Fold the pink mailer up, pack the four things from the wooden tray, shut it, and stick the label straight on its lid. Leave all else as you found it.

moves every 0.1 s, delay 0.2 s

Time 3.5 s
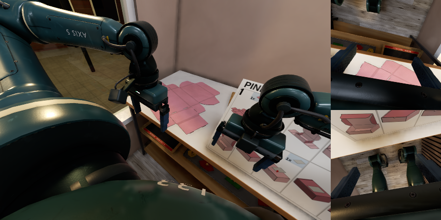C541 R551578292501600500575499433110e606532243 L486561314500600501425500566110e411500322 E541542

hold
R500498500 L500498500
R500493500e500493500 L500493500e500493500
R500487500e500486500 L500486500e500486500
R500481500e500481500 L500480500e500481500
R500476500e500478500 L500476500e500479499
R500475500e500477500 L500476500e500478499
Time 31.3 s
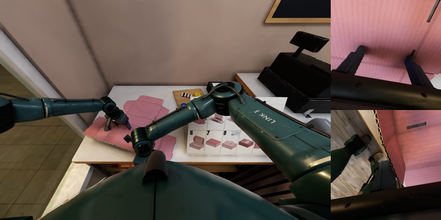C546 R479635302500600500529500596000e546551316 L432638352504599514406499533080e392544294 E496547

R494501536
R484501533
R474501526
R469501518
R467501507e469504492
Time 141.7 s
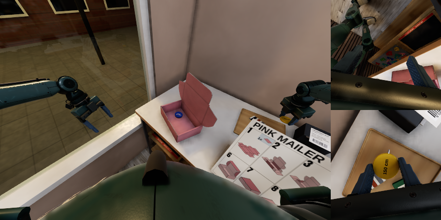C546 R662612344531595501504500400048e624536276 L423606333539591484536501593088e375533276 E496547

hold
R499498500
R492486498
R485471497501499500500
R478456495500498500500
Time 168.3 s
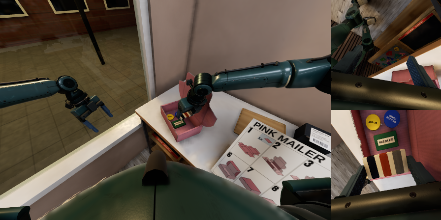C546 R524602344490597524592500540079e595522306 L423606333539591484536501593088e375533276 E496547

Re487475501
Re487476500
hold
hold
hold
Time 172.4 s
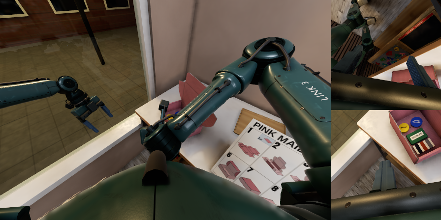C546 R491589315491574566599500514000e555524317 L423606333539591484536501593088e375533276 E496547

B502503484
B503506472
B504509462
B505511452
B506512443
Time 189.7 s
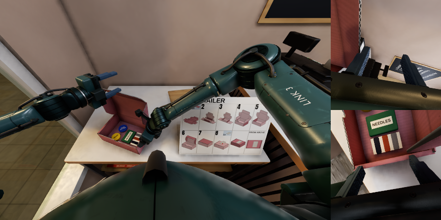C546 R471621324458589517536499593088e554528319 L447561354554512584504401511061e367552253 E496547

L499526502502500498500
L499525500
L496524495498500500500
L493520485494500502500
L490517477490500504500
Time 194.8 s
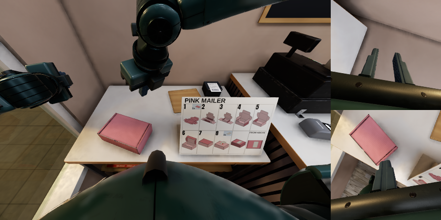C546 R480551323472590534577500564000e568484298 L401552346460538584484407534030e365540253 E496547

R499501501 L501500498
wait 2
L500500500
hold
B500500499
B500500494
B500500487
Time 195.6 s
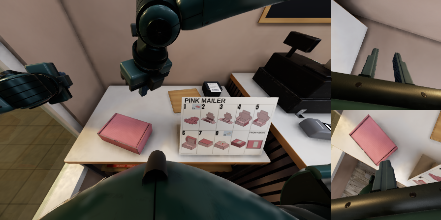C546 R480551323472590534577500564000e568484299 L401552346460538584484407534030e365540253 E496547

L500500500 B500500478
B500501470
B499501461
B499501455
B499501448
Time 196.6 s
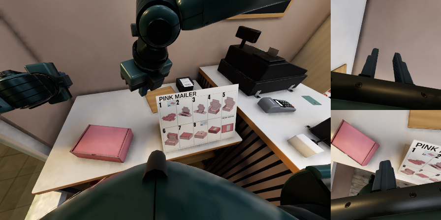C546 R480551323472590534577500564000e570484296 L401552346460538584484407534030e366540256 E496547

B499502420
B499502418
B499501418
B499501418
B500502418
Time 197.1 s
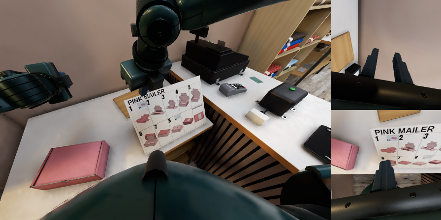C546 R480551323472590534577500564000e570484296 L401552346460538584484407534030e366540257 E496547

B500502419
B499501422
B499501424
R501500499 B499502428
B499502433
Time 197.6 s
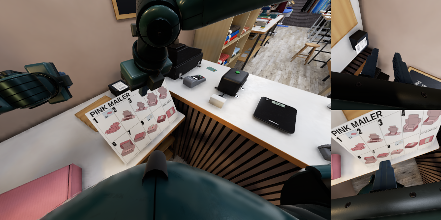C546 R480551323472590534577500564000e570484296 L401552346460538584483407534030e366540256 E496547

B499501438
B500501444
B500501450
B500501457
B499500464
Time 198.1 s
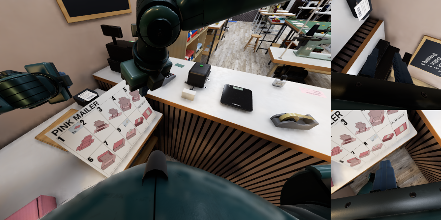C546 R480551323472590534577500564000e568484299 L401552346460538584484407534030e365540253 E496547

B499500472
B500500480
B500501489
hold
hold
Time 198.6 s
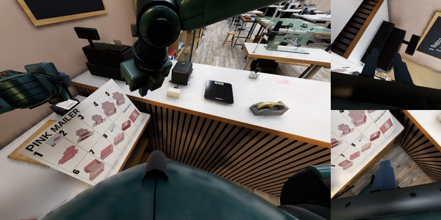C546 R480551323472590534577500564000e568484298 L401552346460538584484407534030e365540253 E496547

hold
hold
hold
hold
L486501505
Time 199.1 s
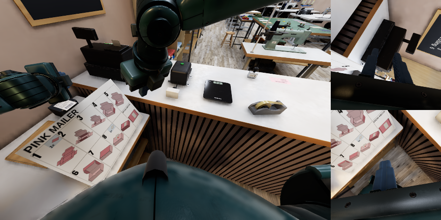C546 R480551323472590534577500564000e568484299 L401552346460538584484407534030e365540253 E496547

L470502510500501500500
L457503514
L451504517500502500500
L448504518
L447505518
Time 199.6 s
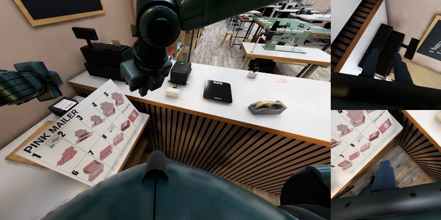C546 R480551323472590534577500564000e568484299 L382554352462538584484407535030e363537243 E496547

L448510518501501500500
L450517517500502500500
L456524515
L461531514
L467538513501500500500
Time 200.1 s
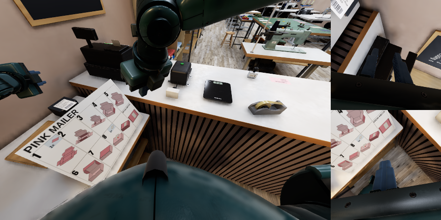C546 R480551323472590534577500564000e568484299 L355562361463538585485407535030e363537240 E496547

L471540511
L475538509
L481531508
L490518505
L497506501
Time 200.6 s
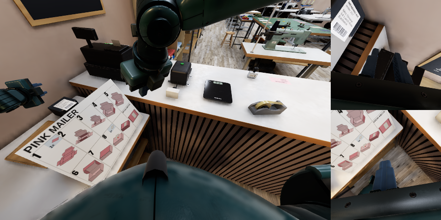C546 R480551323472590534577500564000e568484299 L341581366463537585485407534030e364543246 E496547

hold
hold
hold
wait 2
L500499501
hold
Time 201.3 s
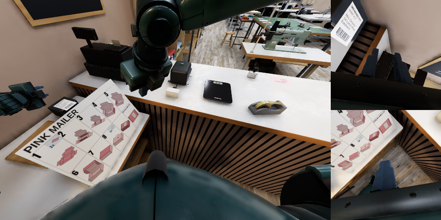C546 R480551323472590534577500564000e568484299 L341581366463537585485407534030e364543246 E496547

hold
hold
R500502500 L500502500
R500507500e500507500 L500507500e500504500
R500515500e500515500 L500514500e500512500
R500521500e500520500 L500521500e500519500
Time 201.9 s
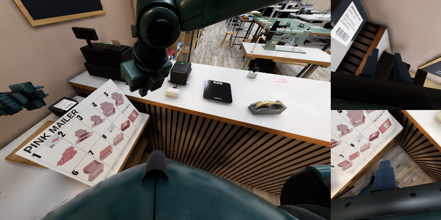C546 R480551323472590534577500564000e568484299 L341582366463537585485407534030e364543247 E496547

R500525500e499522501 L500526499e500522500
R500525500e499522501 L500525500e500522500
R500522500e500522501 L500522500e500521500
R500519500e500521500 L500519500e500520500
R500520500e500521500 L500520500e500520500
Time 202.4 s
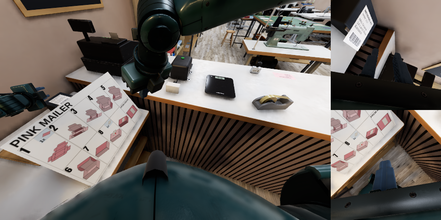C546 R480553323472590534577500564000e568485299 L341583366463537585485407534030e364543247 E496547

R500520500e500520500 L500520500e500520500
R500520500e500520500 L500520500e500520500
R500520500e500520500 L500520500e500520499
R500517500e501519499 L500517500e500519499
R500510500e501515498 L500510500e499515499
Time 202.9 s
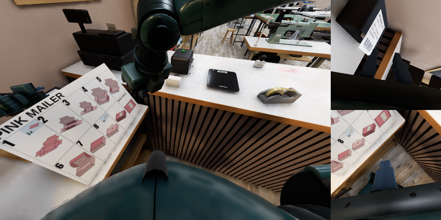C546 R480553323472590534577500564000e568484299 L341583366463537585485407534030e364542247 E496547

hold
hold
hold
hold
hold
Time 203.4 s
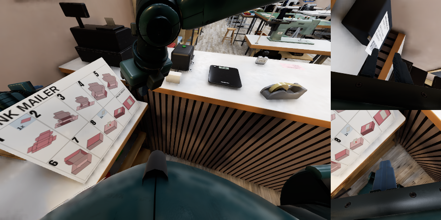C546 R480551323472590534577500564000e568484299 L341581366463537585485407534030e364542247 E496547

L510506498504501502500
L519512496509501503500
L518518497510501503500
L511520499508501503500
L505520502506500502500
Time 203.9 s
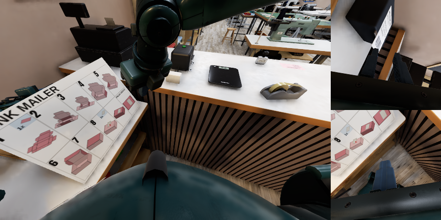C546 R480551323472590534577500564000e568484299 L347587365463526589490404524030e365546246 E496547

L500518506504500502500
L496511511502500501500
L494504514
L494499516
L494500516
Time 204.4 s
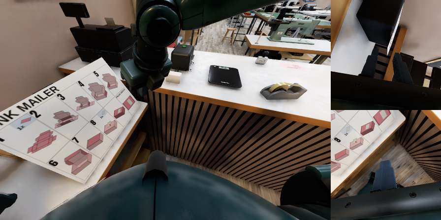C546 R480551323472590534577500564000e568484299 L346593370463521590492402519030e367553250 E496547

L493500516
L494501514
L497500509
hold
hold
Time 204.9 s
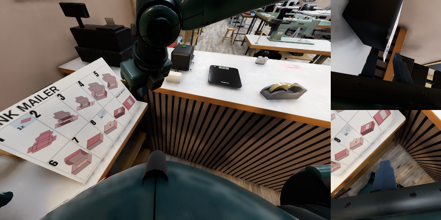C546 R480551323472590534577500564000e568484298 L343593377463521590491402520030e370556257 E496547

L499500499500500500470
hold
hold
hold
hold
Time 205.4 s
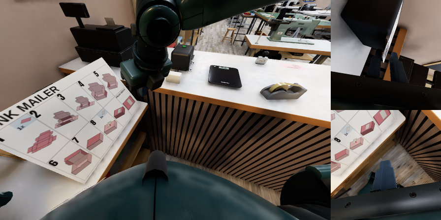C546 R480551323472590534577500564000e568484299 L343593377463521590491402520008e370556257 E496547

hold
L501501500
L501494500
L500484500
L500474501
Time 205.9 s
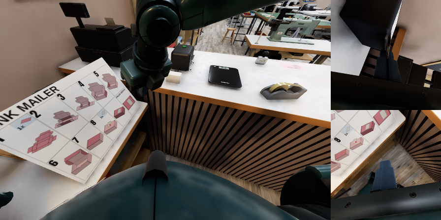C546 R480551323472590534577500564000e568484299 L343591377463520590491402518001e370556256 E496547

L499467501499500501500
L499465502
L499467502
L499480501
L499493500
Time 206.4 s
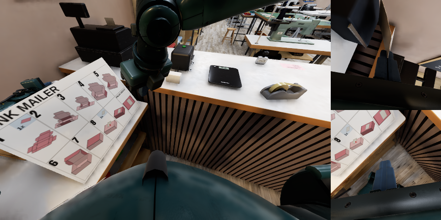C546 R480551323472590534577500564000e568484299 L343575378463521590492402519000e367547255 E496547

hold
hold
L504485497
L508468494
L510455491
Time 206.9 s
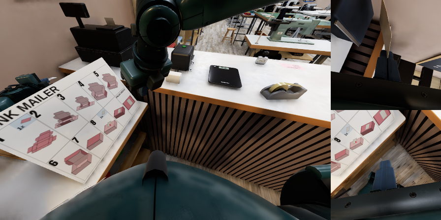C546 R480551323472590534577500564000e568484298 L344569377463521590492402519000e366545254 E496547

L511451490
L511449490
L513448489
L517450489
L523453488500502500500
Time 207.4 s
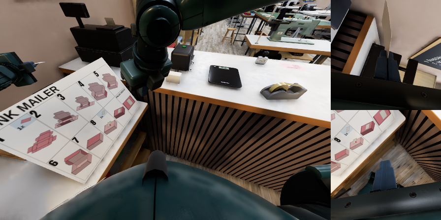C546 R480551323472590534577500564000e568484299 L350544372462521590492402519000e364537247 E496547

L533461487500505500500
L543470485500507500500
L551482485500508500500
L555491486500509500500e499496495
L557496486500510500500e501496497
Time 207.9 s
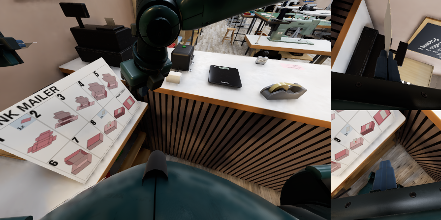C546 R480551323472590534577500564000e568484299 L369525364471521593493402520000e363534244 E496547

L557497486500511500500e501498500
L557498486500511500500e502500504
L558497486500510500500e502499508
L558497485500510500500e502498512
L557497485500510500500e503497515
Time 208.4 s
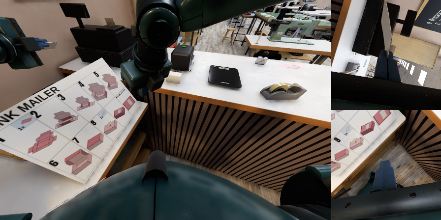C546 R480551323472590534577500564000e568484299 L401524357489521597498402521000e364533245 E496547

L549498487500509500500
L540498490500508500500
L522499495
L507499498
L501500500
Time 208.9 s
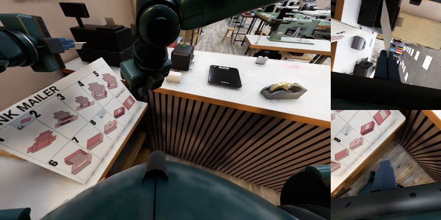C546 R480551323472590534577500564000e568484299 L424522351503521598500402521000e365531253 E496547

hold
hold
B500500504
B500500511
B500499519
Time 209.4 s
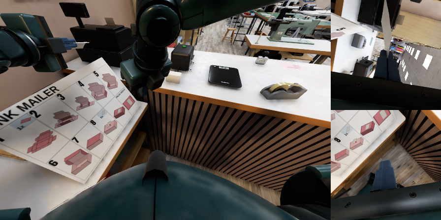C546 R480551323472590534577500564000e568484298 L424522351503521598500402521000e365531254 E496547

B501499526
B501498534
B501498541
B500498547
B500498554
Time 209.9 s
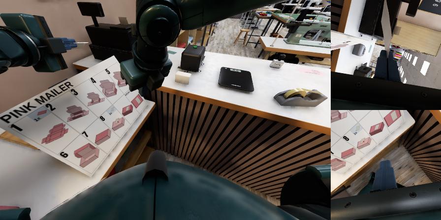C546 R480551323472590534577500564000e569484297 L424522351503521598500402521000e366531255 E496547

B501498559
B502497565
B501497570
B501497573
B501497576
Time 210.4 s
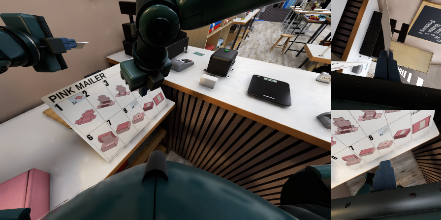C546 R480551323472590534577500564000e568484298 L424522351503521598500402521000e365531253 E496547

B502497580
L500500500 B502497581
B501497583
B501497583
B501496584
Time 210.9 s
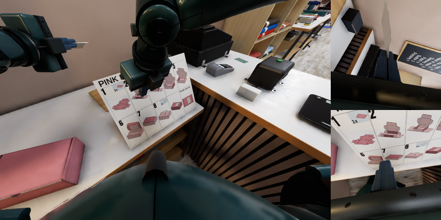C546 R480551323472590534577500564000e570484296 L424522351503521598500402521000e366531257 E496547

B501496583
B501497581
B502497578
B502497575
B501497571
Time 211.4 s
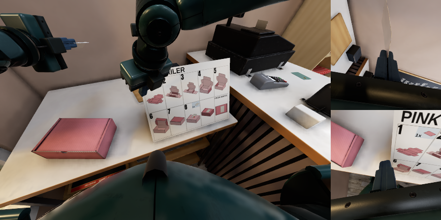C546 R480551323472590534577500564000e570484296 L424522351503521598500402521000e366531256 E496547

B501497567
B501498562
B501498556
B501498551
B501498545
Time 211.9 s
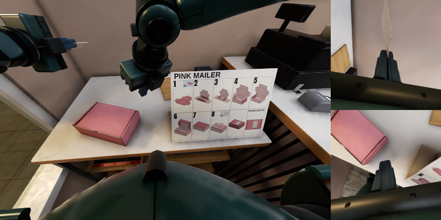C546 R480551323472590534577500564000e569484297 L424522351503521598500402521000e366531255 E496547

B500498537
B500499530
B500499522
B501499515
B500500507
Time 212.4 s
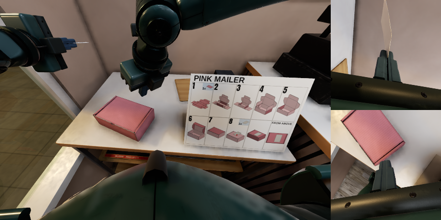C546 R480551323472590534577500564000e568484299 L424522351503521598500402521000e365531253 E496547

hold
hold
hold
hold
hold
